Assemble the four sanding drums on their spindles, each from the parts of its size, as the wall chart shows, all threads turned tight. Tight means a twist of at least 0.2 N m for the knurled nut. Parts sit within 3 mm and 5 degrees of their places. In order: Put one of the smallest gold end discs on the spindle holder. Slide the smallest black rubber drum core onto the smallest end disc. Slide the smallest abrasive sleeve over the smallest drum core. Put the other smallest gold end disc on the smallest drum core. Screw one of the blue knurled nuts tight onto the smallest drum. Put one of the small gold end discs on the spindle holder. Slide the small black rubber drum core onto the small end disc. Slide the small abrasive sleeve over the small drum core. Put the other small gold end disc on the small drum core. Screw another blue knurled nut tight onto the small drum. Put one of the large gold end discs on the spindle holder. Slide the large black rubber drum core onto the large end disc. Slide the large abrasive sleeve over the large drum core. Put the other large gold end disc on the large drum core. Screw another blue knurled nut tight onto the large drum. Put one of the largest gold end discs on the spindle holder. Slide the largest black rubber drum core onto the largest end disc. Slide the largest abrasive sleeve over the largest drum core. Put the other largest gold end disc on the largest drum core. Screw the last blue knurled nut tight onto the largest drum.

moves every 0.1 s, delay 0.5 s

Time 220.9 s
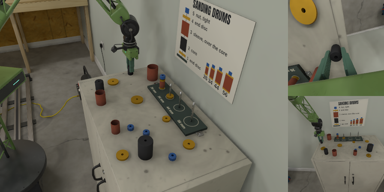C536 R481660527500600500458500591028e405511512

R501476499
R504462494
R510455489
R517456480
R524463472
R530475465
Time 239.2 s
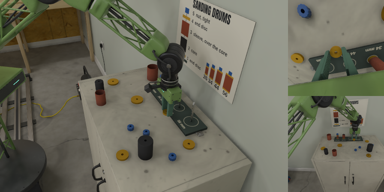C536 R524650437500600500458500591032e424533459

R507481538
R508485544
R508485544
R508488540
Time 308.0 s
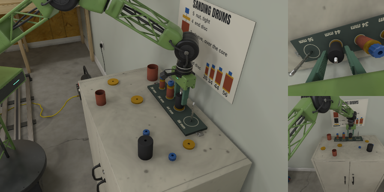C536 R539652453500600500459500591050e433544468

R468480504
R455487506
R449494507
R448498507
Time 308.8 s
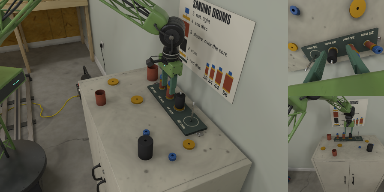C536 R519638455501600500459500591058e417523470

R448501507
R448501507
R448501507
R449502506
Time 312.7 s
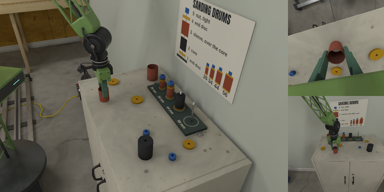C536 R461649461500600500459500591043e389497473

R551483494
R551483493
R552484493
R552485494
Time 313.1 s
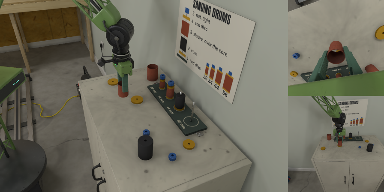C536 R484640458499600500459500591043e398504472

R552486494
R551489494
R548494493
R537504495
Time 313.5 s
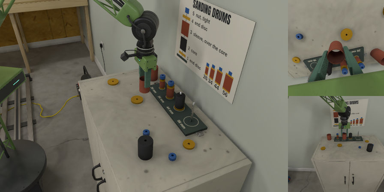C536 R507633456499600500459500591043e409514471

R525514497
R513520498
R504520499
R500511500
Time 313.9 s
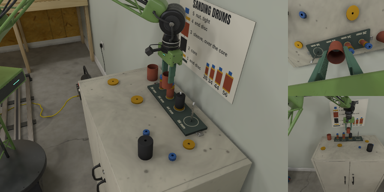C536 R529627454499600500459500591043e423530470

R499505500
hold
hold
hold
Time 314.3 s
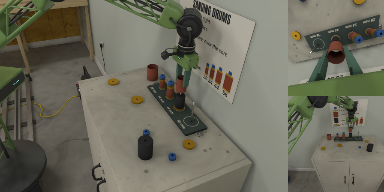C536 R539633453499600500459500591043e429538469

hold
hold
R501501500
R501503500
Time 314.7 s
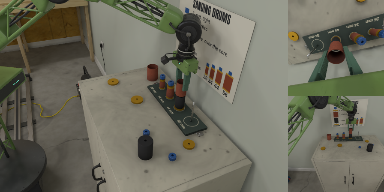C536 R539635453500600500459500591043e429538469

R501504500
R500505500
R500506500
R500506500
R500504500
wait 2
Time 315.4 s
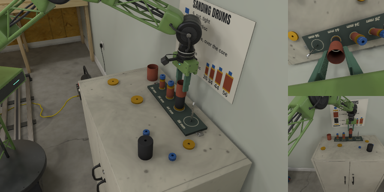C536 R539636453500600500459500591043e430539469

R500507500
R500516500
R500523500
R500525500
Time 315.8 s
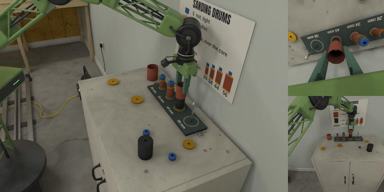C536 R539638453500600500459500591043e430539469

R500522500
R501516500
R500509500
R500505500500499500510
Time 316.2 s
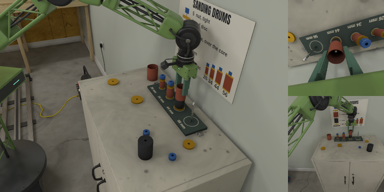C536 R539643453500600500459500591043e432541469

hold
R500502500500500500500
hold
hold
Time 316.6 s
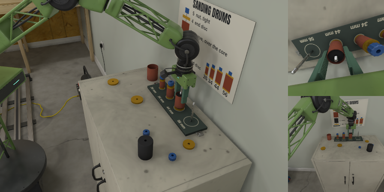C536 R539651453500600500459500591043e433544468

hold
R500489500
R500477499
R500466495500499500500
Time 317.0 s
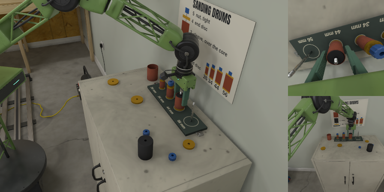C536 R539652453500600500458500591053e434544468

R501463488500497500503
R501469473500495500503
R502480459500494500500
R503494450500493500500
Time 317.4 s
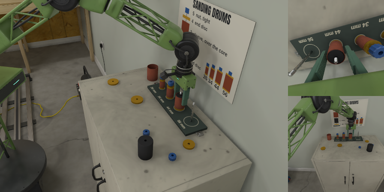C536 R539649453500600500458500591053e432542468

R503502448500492500500
R502508448500492500500
R503514449500492500500
R503519452500492500500
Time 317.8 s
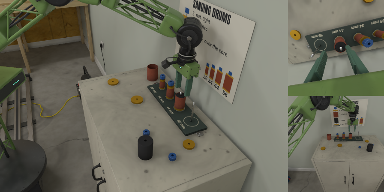C536 R540635444500600500453500588056e430541463

R502527456500493500500
R502534466500494500500
R501535477499495500500
R501531488
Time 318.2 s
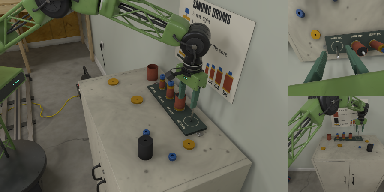C536 R541636421500600500443500582056e433550449

R500522495
R500513499500500499500
R500505500
hold
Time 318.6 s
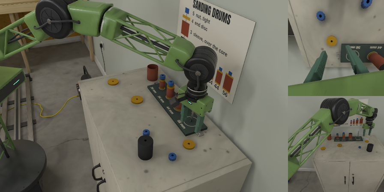C536 R543649404500600501435499576056e436562439

R500500500
hold
hold
hold
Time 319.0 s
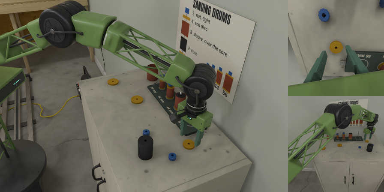C536 R543657402500600500433500575056e437564438

R500507500
R500514501
R500516501
R500512500
R500508499
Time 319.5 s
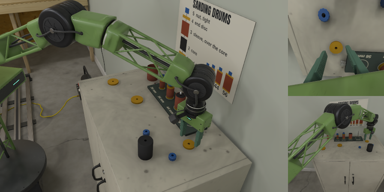C536 R543657402500600500434500575056e437564438

hold
R500501500
R500500500500500500478
hold
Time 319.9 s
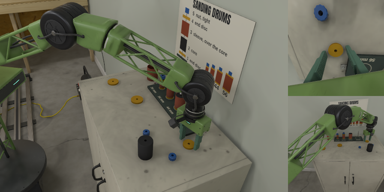C536 R543663402500600500434500575056e438566438

hold
hold
hold
R500500500500500500492
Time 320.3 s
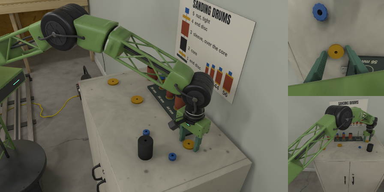C536 R543664402500600500434500575054e438566438

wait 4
R500490501
R500478502500501500500
R499465505500503500500
R499458510500505500500
R499456519500506500500
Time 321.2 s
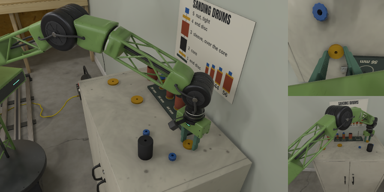C536 R543664402500600500434500575042e438566438

R499460527500507501500
R498468536500507501500
R498475543500507500500
R497483547500507500500
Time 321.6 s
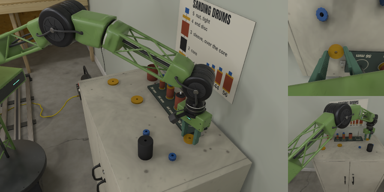C536 R543653403500600500436500577042e436560440

R498489549500507500500
R498494550501507500500
R497497549501507500500
R497503545500505500500
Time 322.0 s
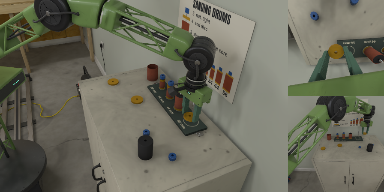C536 R542637417500600500444500583042e432549450

R498508538500504501500
R499513524
R500516510
R499510503
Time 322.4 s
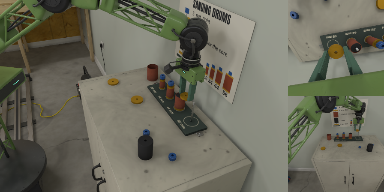C536 R540632439501600500454500589042e430540463

R500504501
hold
R500500499
hold
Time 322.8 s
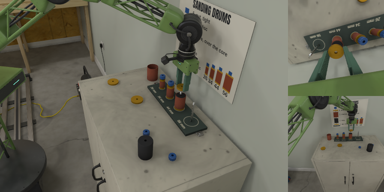C536 R539637452499600500458500591042e430539469

hold
hold
hold
R500502500
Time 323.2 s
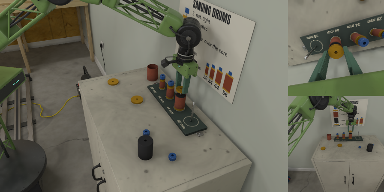C536 R539639453500600500458500591042e430539469

R500504500
R500505500
R500504500
R500505500
R500505500
R500503500
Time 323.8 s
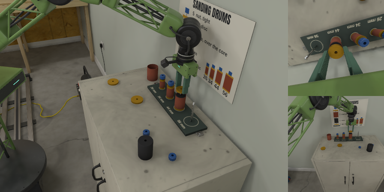C536 R539639453500600500458500591042e430540469

hold
hold
R500504500
R500507500
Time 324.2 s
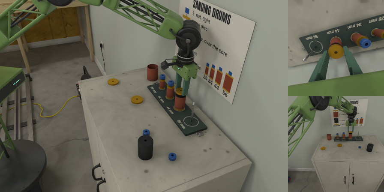C536 R539641453500600500458500591042e431541469

R500506500
R500503500500500499511
hold
R500500500500500500500
